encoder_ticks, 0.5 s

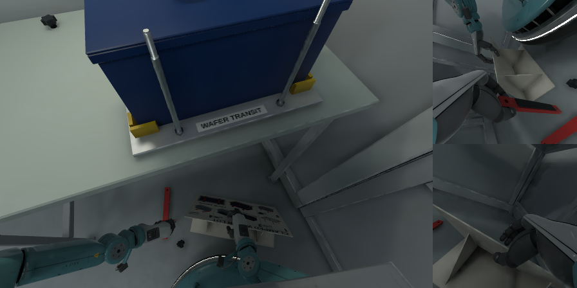R joints 14 11 -59 63 103 46 -42, 347 -71 248, 23 25 -94, 94 -29 16, 28, tips 16 25 124, 21 68 125, 4 68 125. L joints 52 41 -106 78 -91 -16 92, 378 174 268, 44 -2 -90, 3 100 0, 13, tips 15 -27 124, 15 -64 125, 7 -45 62. Torso joints 24. Base. Head -8 62. Camera 281 -9 1046, 46 -6 -88, -14 -99 0
2202,2174,1371,2768,3219,2572,1570,28,16,25,124,21,68,125,4,68,125,2640,2517,838,2940,1013,1871,3100,13,15,-27,124,15,-64,125,7,-45,62,24,0,0,2048,1958,2753

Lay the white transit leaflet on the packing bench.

2182,2224,1378,2802,3207,2562,1596,28,16,25,124,21,69,125,4,68,125,2640,2518,839,2941,1014,1871,3097,0,16,-44,119,18,-48,119,7,-45,62,24,0,0,2048,1960,2753
